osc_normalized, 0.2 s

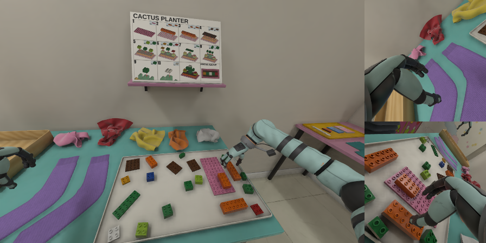R 513 -359 66, -1 1 -100, 6 100 1, 51, tips 13 7 104, 17 70 105, 3 70 105. L 522 336 186, 0 0 -100, -100 -8 0, 53, tips 13 -6 104, 18 -72 106, 3 -72 105. Base. Head -15 18. Camera 207 -24 505, 83 -24 -51, -25 -97 6

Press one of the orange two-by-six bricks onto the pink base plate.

[0.063, -0.087, -0.005, 0.000, 0.000, 0.000, -0.32, -0.001, 0.011, 0.003, 0.000, 0.000, 0.000, 0.006, 0.003, 0.000, 0.000, 0.000, 0.000, 0.000, 0.000, 0.000, -0.32, 0.000, 0.000, 0.000, 0.000, 0.000, 0.000, 0.000, 0.000, 0.000, 0.000, 0.000, 0.000, 0.000, 0.000]
